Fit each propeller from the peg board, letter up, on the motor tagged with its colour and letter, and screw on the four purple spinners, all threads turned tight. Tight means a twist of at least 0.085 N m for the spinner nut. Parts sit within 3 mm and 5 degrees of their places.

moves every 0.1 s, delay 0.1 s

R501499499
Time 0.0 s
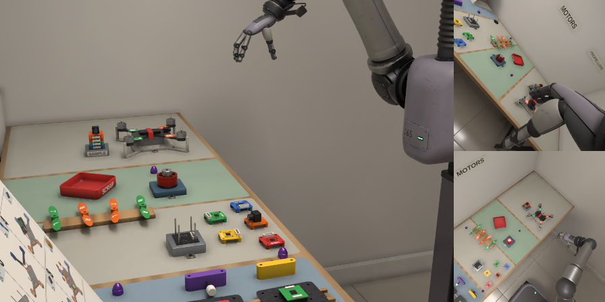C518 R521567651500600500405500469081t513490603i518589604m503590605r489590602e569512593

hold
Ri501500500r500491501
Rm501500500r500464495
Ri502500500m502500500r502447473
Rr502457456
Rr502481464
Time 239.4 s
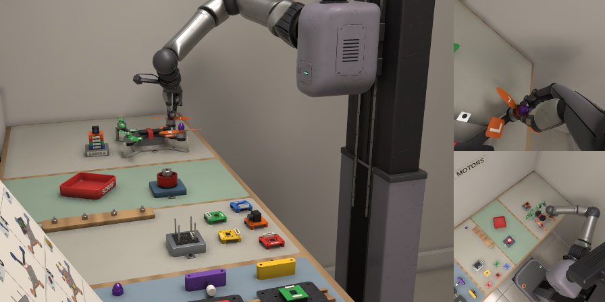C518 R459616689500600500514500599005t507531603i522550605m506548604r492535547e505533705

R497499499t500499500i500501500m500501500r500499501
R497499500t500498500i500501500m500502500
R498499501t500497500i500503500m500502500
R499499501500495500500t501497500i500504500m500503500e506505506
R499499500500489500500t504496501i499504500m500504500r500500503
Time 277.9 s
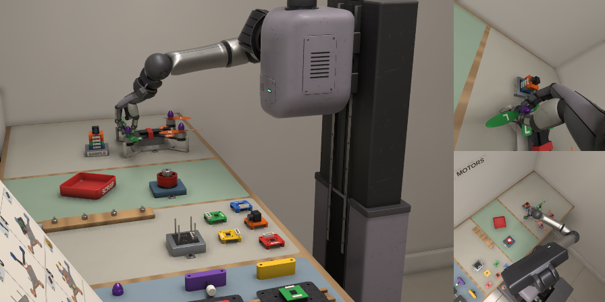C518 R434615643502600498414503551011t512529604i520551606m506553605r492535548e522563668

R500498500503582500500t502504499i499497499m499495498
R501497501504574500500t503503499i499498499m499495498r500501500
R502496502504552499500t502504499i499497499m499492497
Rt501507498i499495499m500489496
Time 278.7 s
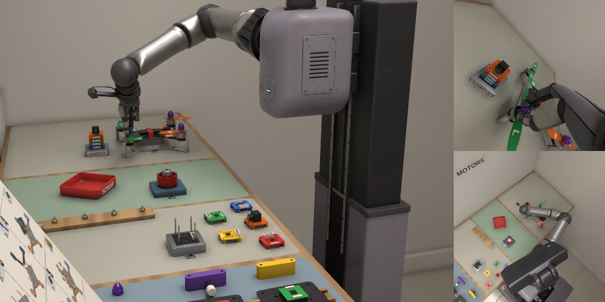C518 R433615643499600499496501600010t514528604i520550605m505552605r492536547e491544662

Rt499506498i500498499m500495498
Rt500501500i500499500m500499500
R502498500501498499500t500499500i500501500m500501500r500500501
R502498500501492499500t500497500i500502500m500502500
R502498500501480500500t500497500i500503500m500502500
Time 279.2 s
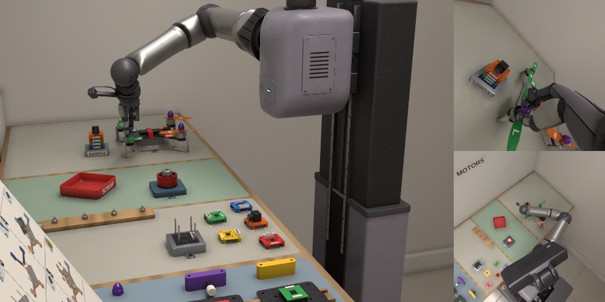C518 R433615643499600499496501600013t515527604i520552605m505554606r492536547e491544662

R501499499500459500500m500502500e546544516
R501500499500440500500
R501499500501427500500t500499500r500500501
R502498502502423501500
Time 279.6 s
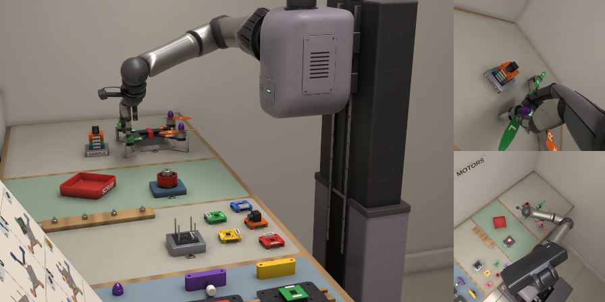C518 R433615642501600498461502592018t514525604i520555605m505556606r492536548e502555666

R502497503502422502500m500499499
R501497503502423503500
R500497502502428503500m500499499
R499497502501432503500
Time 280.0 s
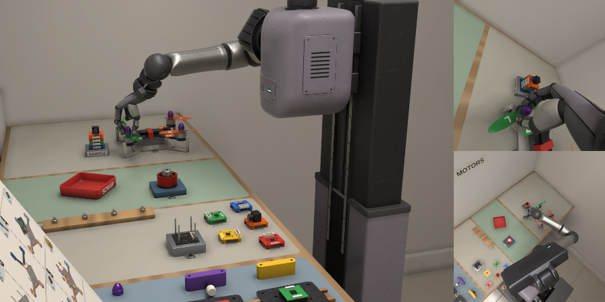C518 R434615643502600498406503533019t514524604i520555605m505556605r492536549e524565667

R499497501500436503500m500499500
R498498500500437502500
R498498499500437502500
R499498498499432502500
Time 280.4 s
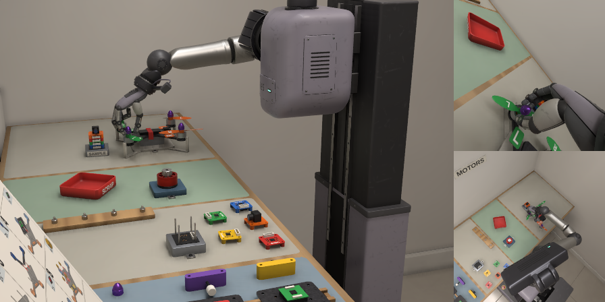C518 R434615644502600500407502463019t514524604i520555605m505556605r492536549e526561668

R499498498499426501500i499499499
R499497498498421501500
R499497498498419501500
R498496498498418501500
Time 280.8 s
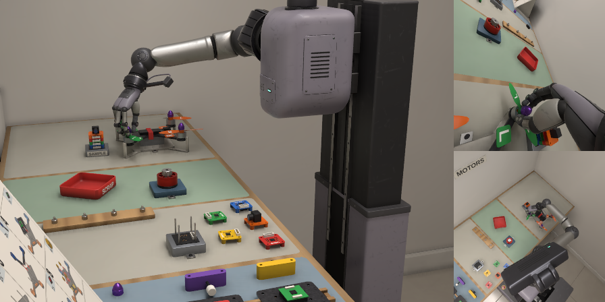C518 R434616644502600501458502409018t514524604i520554605m505556605r492536549e513557668

R498496499499419501500i500501501
R498496499499419501500t499499500r500499503
R499497498499423500500r500498505
R500498498499443500500r500498505
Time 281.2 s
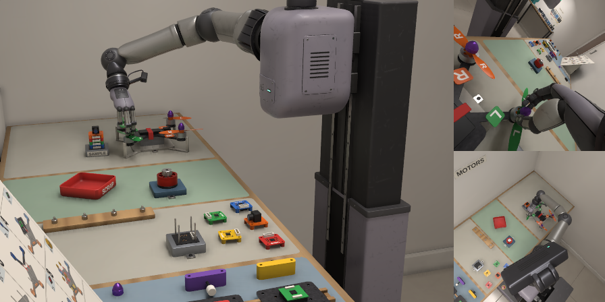C518 R434615644500600501544501410019t514524604i520555605m505555605r492536549e490545662

Rt499500500
Rt499500500i500501500r500500502
R501499500500495500500
hold
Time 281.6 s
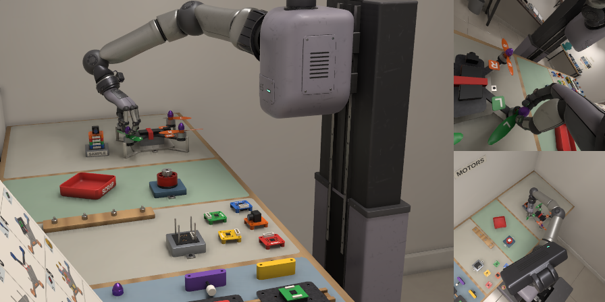C518 R434615643500600500581500441019t513523604i520555605m505555605r492534555e480542655

hold
hold
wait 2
Rt500504500i500495500m500495500
R500499499500501500500
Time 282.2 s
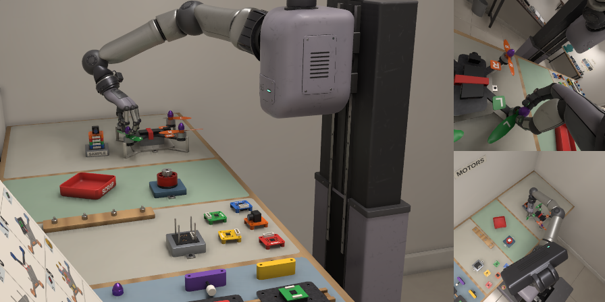C518 R433615643500600500582500443020t513523604i520556605m505555605r492534555e480541655

R500499499500504500500t500502500i500499500m500499500
R501499499500511500500t500506499i500498499m500498499r500500499
R501499499500531500500t501510497i499496498m500496498r500500497
R501499499500553500500t501510497i499495498
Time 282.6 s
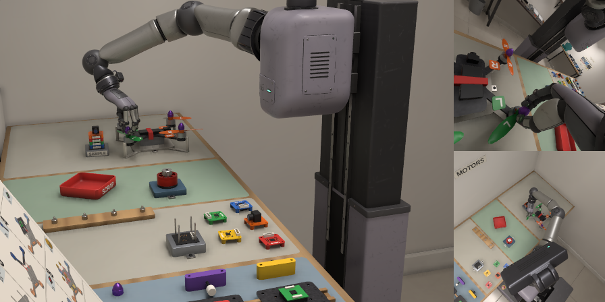C518 R433615643500600500580500439014t513526604i520553605m505552605r492534555e480542655

R502499500500570500500t501511497i499495499m500495498
R502499499500578500500t501510497r500500498
R502499498499580500500r500500498e577547527
R501499498499581500500r500500498
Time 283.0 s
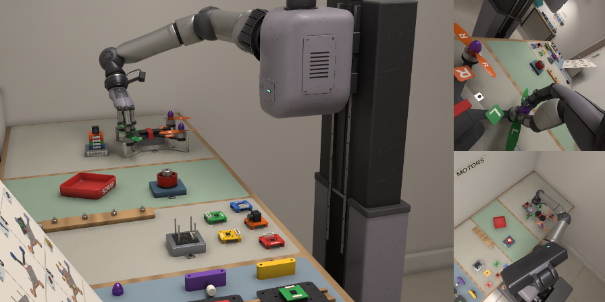C518 R433615644500600501528501404011t512528604i519552605m506552605r492534552e494548664

R501499499499581501500t503510497m499495498r500500498
R501498499499580501500
R500498500499575501500r500501498
R500498500499570502500e540505500
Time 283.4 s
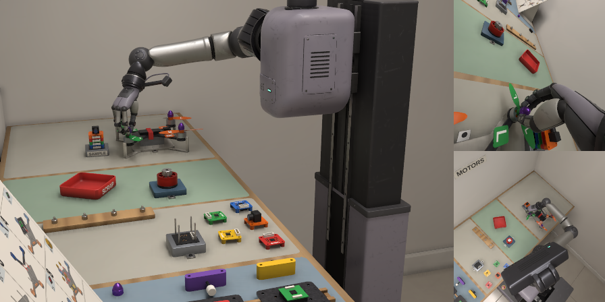C518 R434615643501600501444502417011t511528604i519551605m505551605r492534549e517560668

R500498499500566502500e528507498
R500499499500564502500
R500499498500563502500i499494498r500501499
R500499499500567501500
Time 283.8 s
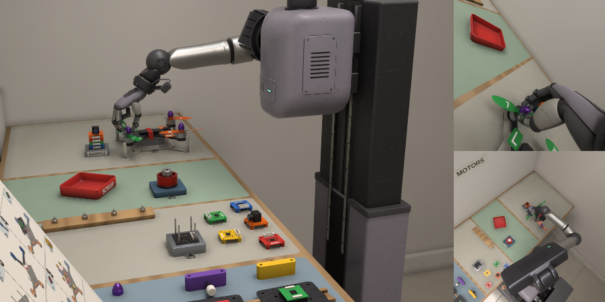C518 R434615643502600500403502476011t512529604i519552605m505552605r492535548e527562668

R500499499501573501500
R500499499501578501500
R499499499502581501500
R500499499502582501500
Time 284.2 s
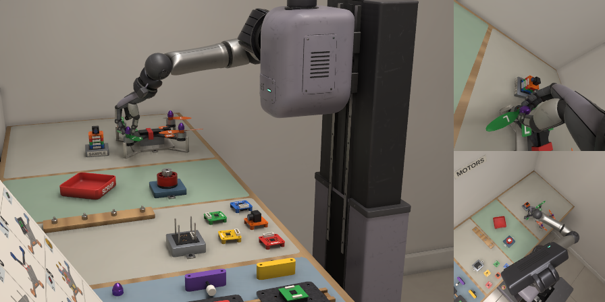C518 R434615643502600498413503549011t512529604i519552605m505552605r492536547e521563668

R500499500503582500500
R501498501504566500500
R501497501505542500500t503507498m500493498
hold
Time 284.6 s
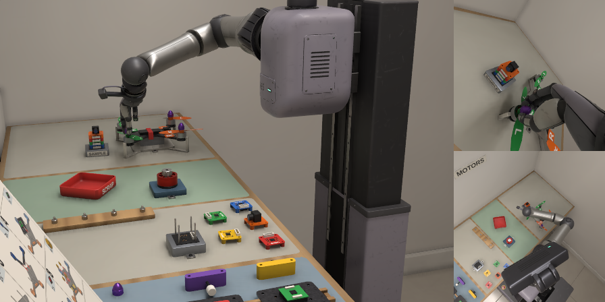C518 R433615643500600497479503598011t512529604i520552605m505553605r492536547e496549665

hold
hold
hold
R501498500500500499500i500495498m500497498
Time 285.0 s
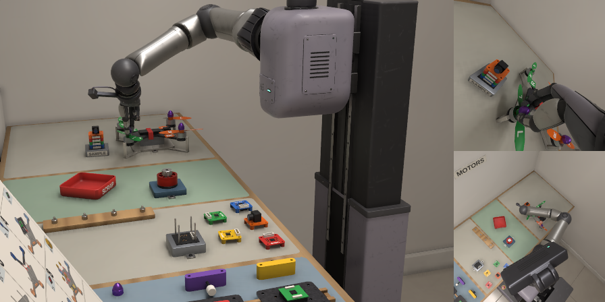C518 R434615643499600500496500600011t513528604i519552605m505551605r492536547e491544662

R501498500500499499500t500504499i500498499m500498499
R501498499500494500500t500499500i500501500m500501500
R501499499500485500500t500498500i499502500m500502500
R501500499499465500500t500498500i499503500m500503500
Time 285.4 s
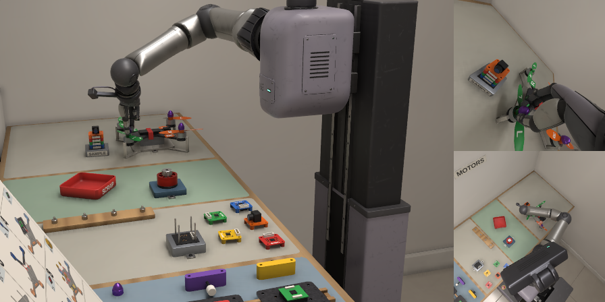C518 R434615643500600500495500600012t513527604i520552605m505551605r492536547e491545662

R501500498499445500500t500498500
R501499499499430501500
R501498500501423501500
R501498502502421502500
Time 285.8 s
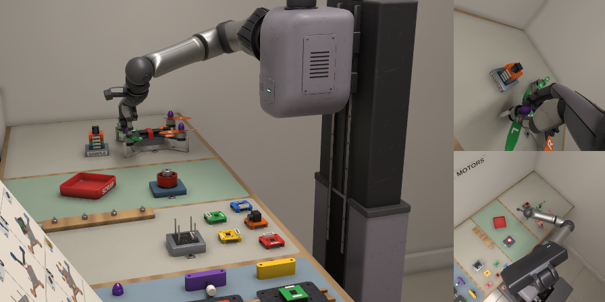C518 R434615642501600497449503586018t513524604i519555605m505555605r492536547e506558667

R501498502503421502500
R501497502502425503500
R500497501501430503500
R499497501500434503500
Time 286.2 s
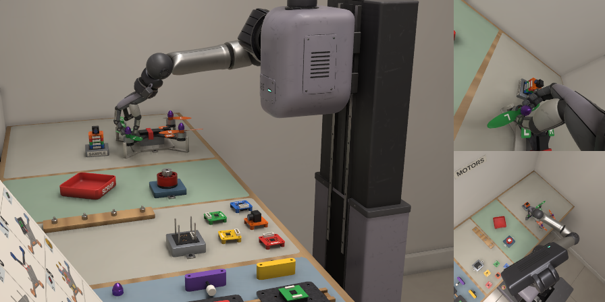C518 R434615643503600499402503518019t513524604i519555605m505555605r492536547e526564668

R498497500500437503500e491490503
R498498500500437502500m500498500
R499498499499433502500i501499500
R499498498499427501500
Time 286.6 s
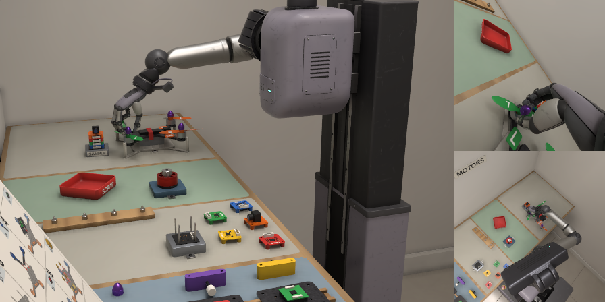C518 R434615644502600501413502451019t513524604i519556605m505555605r492536547e525560669

R499498497498422501500i500499500
R499497497498419501500m500499499
R499496498498418501500
R499495499499419501500m500499499
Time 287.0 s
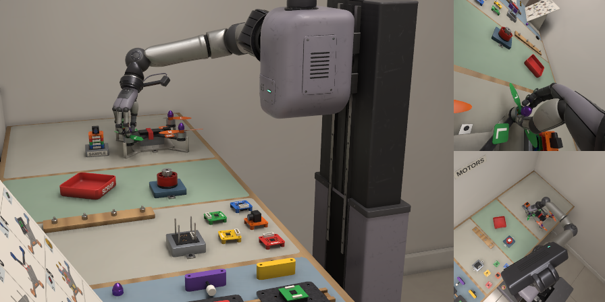C518 R434616644501600501475501403018t513524604i520555605m505554605r492536547e508556668

R499496499499419501500
R499497499499421500500m500501500
R499498498499439500500
R500498498499462499500
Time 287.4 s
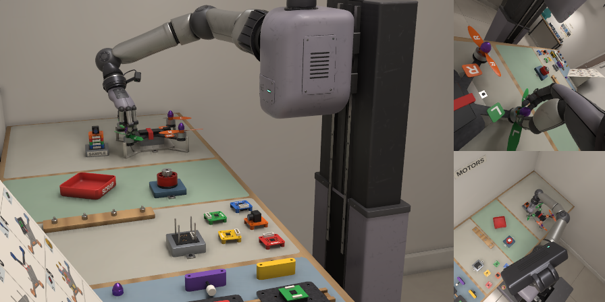C518 R434615644500600501566501425018t513524604i519555605m505554605r492536547e482542657

Rr500499503
R501499500i500501500m501501501r500499504
Rt499499500r500499504
Rr500499504
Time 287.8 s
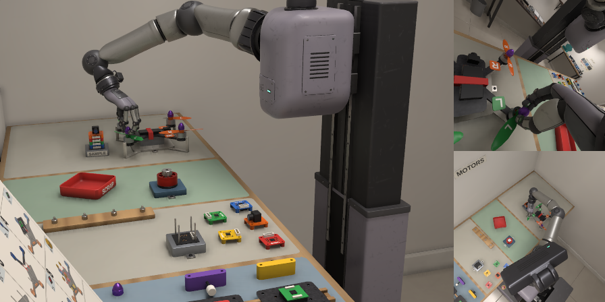C518 R434615643500600500582500442018t513524604i519555605m505555605r492535550e480542655

Rt499502500i501498500m500497500r500499505
Rt500505500i501496500m500495500
R500499499500501501500i500495500
R500499498500504501500t500503499i499499499m500498499r499500500
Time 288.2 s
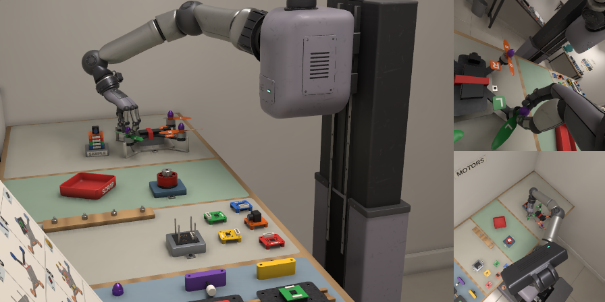C518 R433615643500600500582500443016t513525604i520554605m505553606r492534555e479542655

R500499498500508501500t501507498i499498499m500497498r500500498
R501499499500527500500
R501499499500549500500t500507498i500497500m500496499r500500497
R501499500500567500500t500507498i500497499
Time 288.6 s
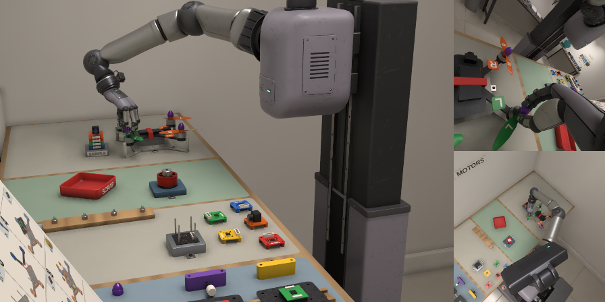C518 R433615643500600500576501435012t513527604i520552605m506552605r492534554e481542656

R502499499499576500500r500500498
R501500499499580500500t501508498i499496499m499495498r500500498
R501500498499581500500t502509497m499494497r500500498e578546520
R501499498499581500500t502510497i499496499m499494497r500500498
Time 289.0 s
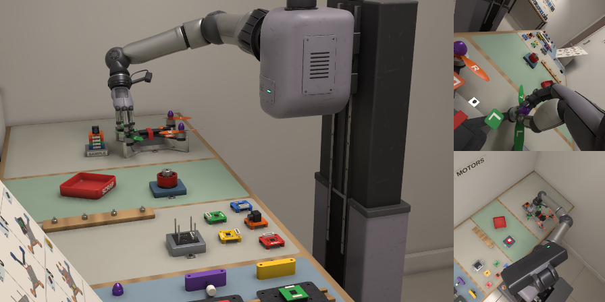C518 R433615644500600501511501401012t512527604i520551605m506552605r492534551e499551666

R501498499499580501500m500495498r500501498
R500498500499576501500r500501498e556514502
R500498500499571502500t503511497r500501498
R500498499500567502500e531507498
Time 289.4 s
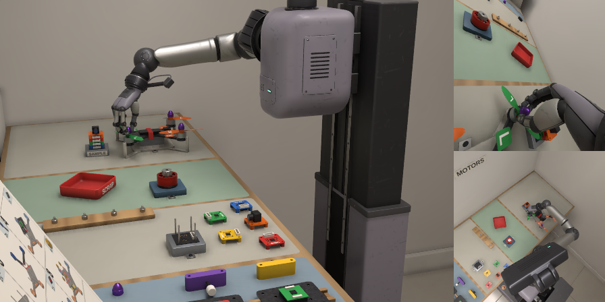C518 R434615643501600501432502427011t511527604i519551605m505551605r491535549e520560669

R500499498500565502500
R500499498500565502500t502509498r500501499
R500499498500568501500
R500499498500574501500e471507498
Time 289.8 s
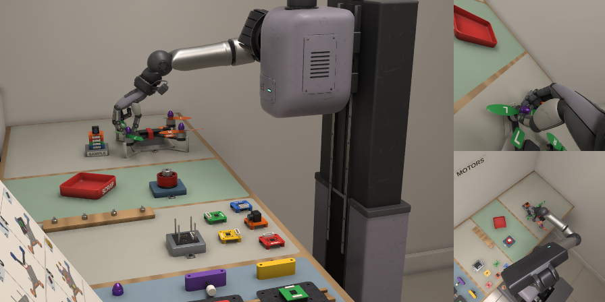C518 R434615643501600500401501490011t512528604i520552605m505552605r491535547e527563668

R499499498501579501500
R499499498502581501500
R499499499502582501500
R500499500503582500500
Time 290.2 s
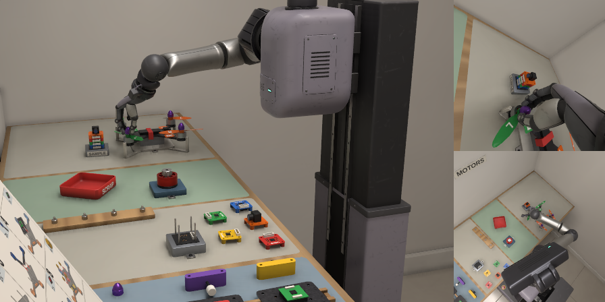C518 R434615643502600497424503565011t512529604i520552605m505553605r491536547e516563668

R501498502504568500500
R502497502505544500500
Rt500507498m500490497
Rt499505498m500492497
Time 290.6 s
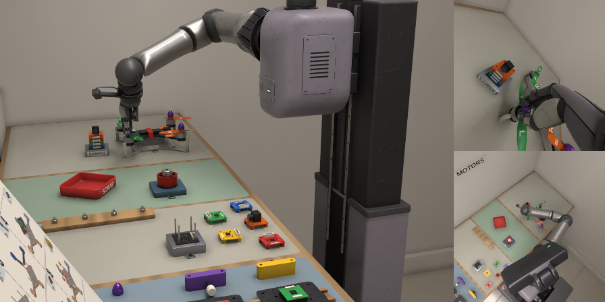C518 R433615643499600498489502599011t514529604i520552605m505554605r491536547e493546663

Rt499504498i500497499
Rt499506498m499494498
Rt499508497
Rt499510497
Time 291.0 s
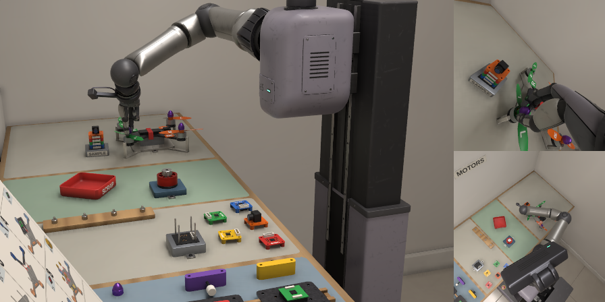C518 R433615643499600500496500600011t513527604i520551605m505552605r491536547e490544662

R501498499500500500500i499497499m500494497
hold
Rt499509497
Rt499504499i500499500m500497499
Rt500499500i501500500m500500501
R501498500500496500500t500498500i500502500m500502500
R501499500500490500500t500498500i500503500m500503500
R501499499500474500500
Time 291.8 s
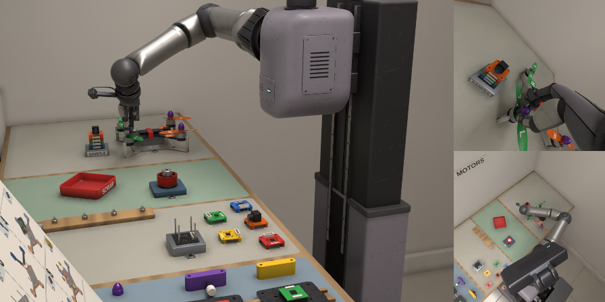C518 R433615643499600500495500600015t514526604i520552605m505553606r491536547e491544662

R501500498499453500500i500501500
R501500498500436500500
R502499500501427501500t500499500r500499503
R502498502502423501500r500499504
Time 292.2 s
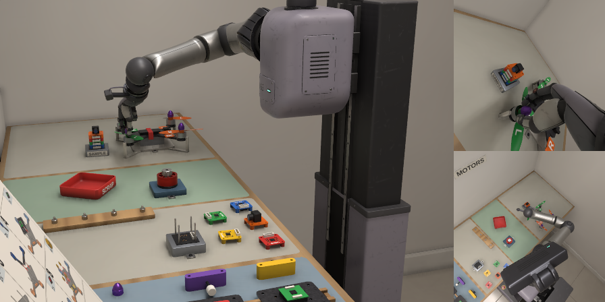C518 R433616642501600497448503585017t514525604i520554605m505556606r491536547e504557667

R502497503503421502500i500501500r500499503
R501497503502423502500m500499499
R500497502501428503500
R499497502501432503500
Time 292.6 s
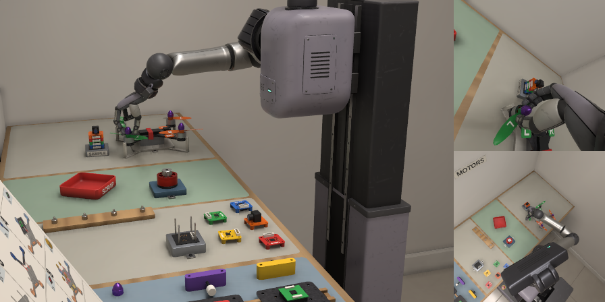C518 R434616643503600499402503518018t513524604i520555605m505556605r491535550e525566667

R498497501500435503500
R498498500500436503500
R498498499499433502500i500499500
R498498498499428502500e457495499
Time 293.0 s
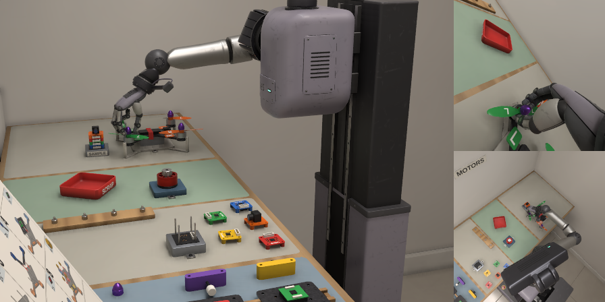C518 R434615644502600501414502450019t513524604i520555605m505555605r491535550e526561668

R499498497499423501500
R499497497499420501500
R499496498499420501500m500501501
R499496499498420501500r500500502
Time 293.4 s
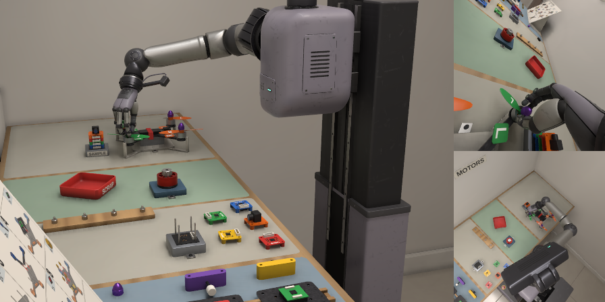C518 R434616643501600501478502403018t513524604i520554605m505555605r491535550e511558668

R499496500499420501500t499499500i500501500r500499503e425457470
R499497500499420501500r500499504e432466464
R499498498499435500500
R499498497499458499500m500499499r500500502
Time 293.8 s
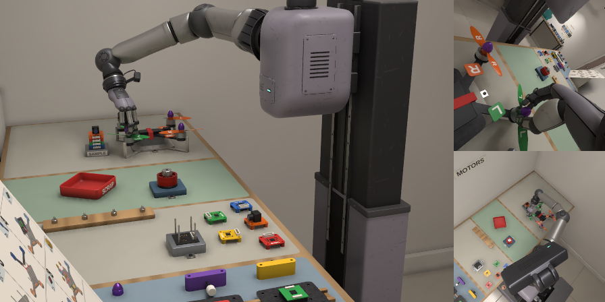C518 R434615644499600501559501420020t513524604i520555605m505556606r492534554e488544661

hold
hold
hold
hold
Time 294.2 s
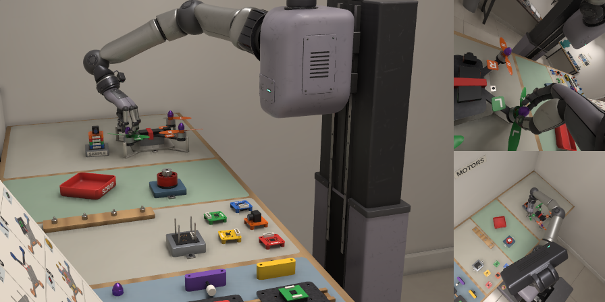C518 R433615643500600500578500438019t513523604i520555605m505555605r491534555e480541655

hold
Rt500504500i499496500m500496500
R501499499500501501500
R501499499500504501500t500504500i500496500m500496500
R501499499500511500500t500503499i500500499m500500499
R501499499500531500500t501507498i500498499m500498499r500500498
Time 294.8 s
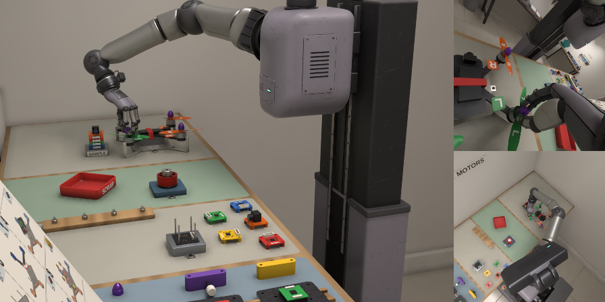C518 R433615643500600500578500437014t513526605i520552605m505552605r491534555e480541655

R501499500500552500500t501511497i499497499m500497499
R502499500500569500500t501509497m500497499r500500497
R502500499499577500500t502509497i499495499m500495498
R502500498499579500500r500500498e577551525
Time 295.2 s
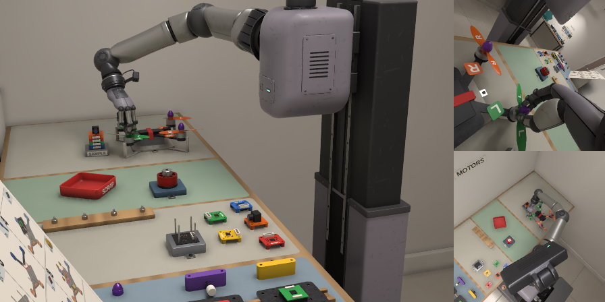C518 R433615644500600501543501410011t512528604i520552605m505552605r492534553e490545662

R501500498499580501500m500494498r500500498
R501499499499580501500r500500498
R501498500499579501500
R501498500499575501500t503511497i499497499m500496499r500501498e551510501
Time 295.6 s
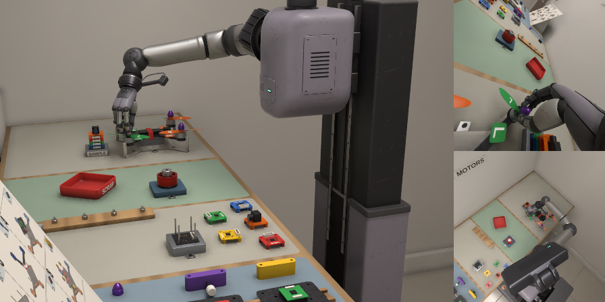C518 R434615643501600501460501408011t512527604i520550605m505551604r492534551e513559668

R501498500499570501500e539506499
R501499499500567502500e526509497
R500499498500565502500t502508498r500501498
R500499498500565502500
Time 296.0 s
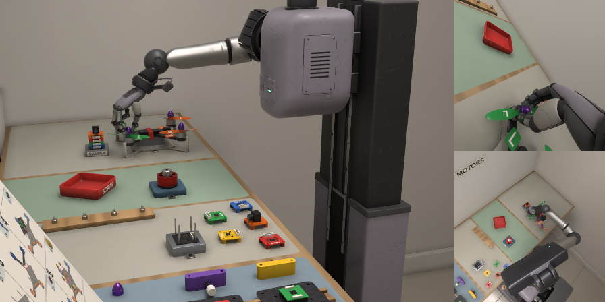C518 R434615644502600500407502464011t513529604i520552605m505552605r491535549e526562668

R500499498500569502500
R500499499501574501500
R499499499501579501500e446493499
R499499499502581501500i499494498m500493497r500501500
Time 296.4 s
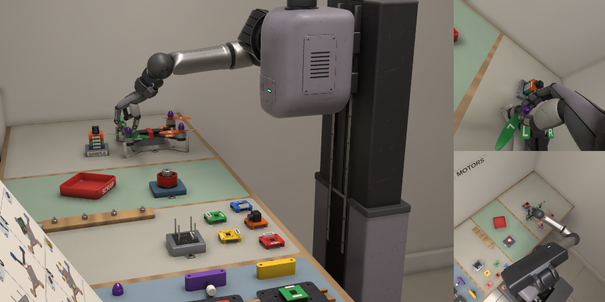C518 R434615643502600498406502535011t512529604i519552605m505552605r491536547e524565668

R500500498502581501500
R500499500503579500500
R501497501504560500500t504507498m499493498
hold
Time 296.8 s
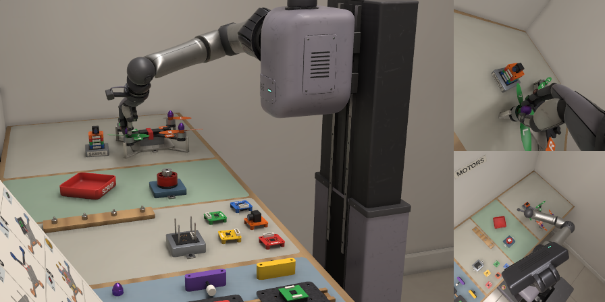C518 R433616642500600496465503594011t512530604i519552605m506554605r491537547e501554666

R501497501503517500500m499492497
hold
hold
Rt500508498m500495498
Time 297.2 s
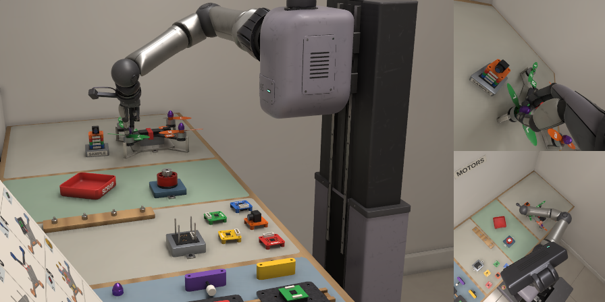C518 R433615643499600499496500600011t514528604i519552605m504551605r491537547e490543662

hold
Rt499507498i500496499m500496498
Rt500503499i500499500m500499499
R501498500500499500500t501500500i500501500m500501500
R501498500500494500500t501498500i500502500m500502500
R501499500500487500500i500502500m500502500
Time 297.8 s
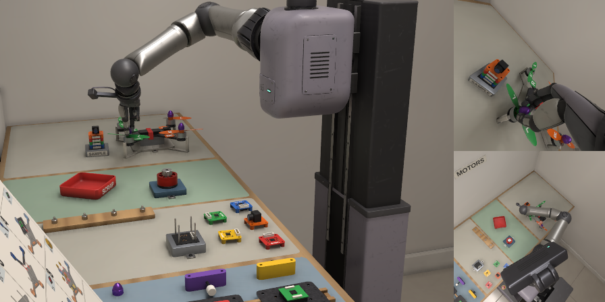C518 R433615643499600500496500600013t514527604i520552605m504552605r491537547e490543662

R501500499500467500500e538541515
R501501498500447500500i499500500
R501500499500432500500t500499500m500501500r500500501
R502498501501425501500
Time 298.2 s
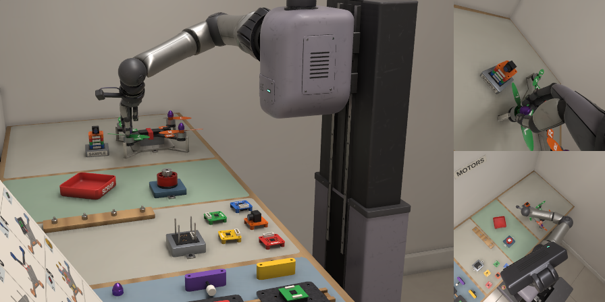C518 R433616643500600498468502595016t515526604i520554605m504554605r491537547e500553666

R502497502502422502500i500499500
R502497502503421502500
R501498502502425503500e541499500
R500498502501430503500
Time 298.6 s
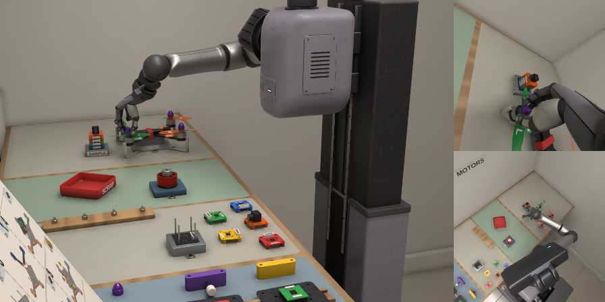C518 R434616643502600498409503541018t515525604i519555605m504555605r491537548e523566667

R499498501500434503500i501499499e506488503
R499498501500435502500i501498499m500498499
R498498500500435502500e479495502
R498498499500431502500
